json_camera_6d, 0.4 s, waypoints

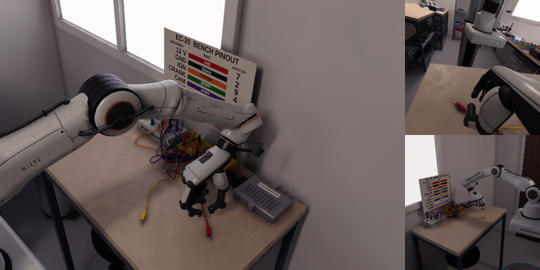R 8 226 957, 4 95 30, -94 14 -31, 5, tips 24 48 155, 26 87 157, 9 61 105, -14 57 94, -30 56 84. Base. Camera 778, 6 -82 -57
{"arm": {"position": [0.008, 0.226, 0.957], "rotation": [0.335, 0.269, -0.903, -0.941, 0.137, -0.309], "gripper": 0.005, "thumb": [0.024, 0.048, 0.155], "index": [0.026, 0.087, 0.157], "middle": [0.009, 0.061, 0.105], "ring": [-0.014, 0.057, 0.094], "little": [-0.030, 0.056, 0.084]}, "base": [0.000, 0.000, 0.000]}

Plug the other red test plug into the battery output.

{"arm": {"position": [0.015, 0.282, 0.972], "rotation": [0.151, 0.287, -0.946, -0.988, 0.020, -0.152], "gripper": 0.005, "thumb": [0.024, 0.048, 0.155], "index": [0.026, 0.088, 0.157], "middle": [0.009, 0.062, 0.105], "ring": [-0.014, 0.057, 0.093], "little": [-0.030, 0.056, 0.084]}, "base": [0.000, 0.000, 0.000]}
